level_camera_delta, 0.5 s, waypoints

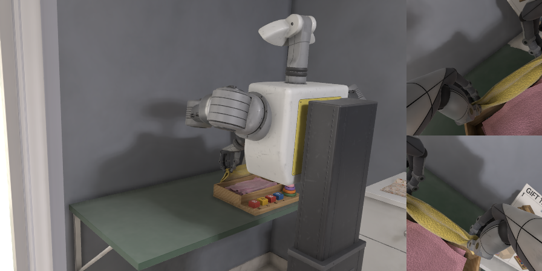R 292 545 1849, -2 100 2, -64 -3 77, 2, tips 18 45 133, 25 63 135, 7 63 135, -12 58 132. L 151 545 1730, -2 100 2, 64 3 -77, 4, tips 18 -44 132, 25 -64 135, 7 -66 134, -11 -60 132. Base. Camera 669, 1 22 98, 100 -4 0

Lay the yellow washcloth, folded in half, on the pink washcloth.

R530520466504499504498t501517493i498487495m499495497r500500500 L529520465505500504496t501486494i498510496m500505498r500500500 B500500500
